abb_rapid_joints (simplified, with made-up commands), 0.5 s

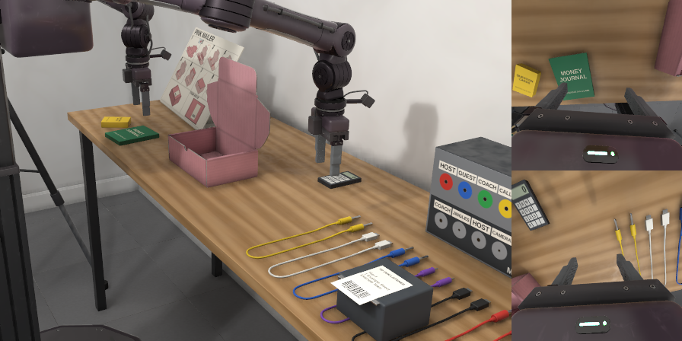R joints 78 51 -97 60 -71 1 115, 545 -423 924, 1 0 -100, -26 -96 0, 74. L joints 70 62 -97 115 -71 -19 131, 374 250 917, 2 0 -100, -16 -99 0, 110. Torso joints 845. Base. Camera -326 -1489 1446, 50 78 -37, 85 -53 1
T_ROB_R: MoveAbsJ [77.6,51.2,-97.2,60.5,-71.0,1.3,115.3], v10, fine, tool0;
T_ROB_R: g_MoveTo 74.2;
T_ROB_L: MoveAbsJ [70.5,62.0,-96.7,114.9,-70.7,-19.3,131.3], v10, fine, tool0;
T_ROB_L: g_MoveTo 109.6;
Set_torso [844.5];
Set_base [0.0,0.0,0.0];

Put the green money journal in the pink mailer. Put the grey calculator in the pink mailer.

T_ROB_R: MoveAbsJ [77.6,51.2,-97.1,60.7,-71.0,1.2,115.4], v400, fine, tool0;
T_ROB_L: MoveAbsJ [70.5,62.2,-96.7,115.0,-70.7,-19.2,131.2], v150, fine, tool0;
Set_base [47.3,-12.6,10.5];
